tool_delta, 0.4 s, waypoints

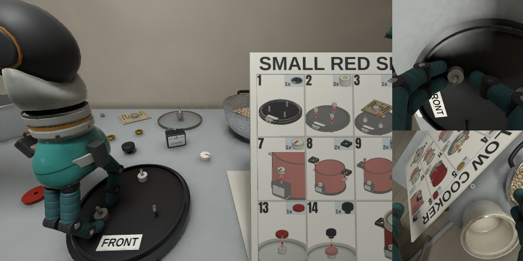R 375 -27 242, 0 100 0, -71 0 71, 126, tips 0 -75 146, 12 74 147, -12 74 147. L -157 235 156, -1 100 -4, 21 4 98, 27, tips 0 23 145, 12 -21 147, -12 -20 146. Base. Head 0 29. Camera 272, 0 48 88, 100 0 0

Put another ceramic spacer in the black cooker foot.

R500500500 L500499473500500500502t500501500i500500500m500499500 B500500500
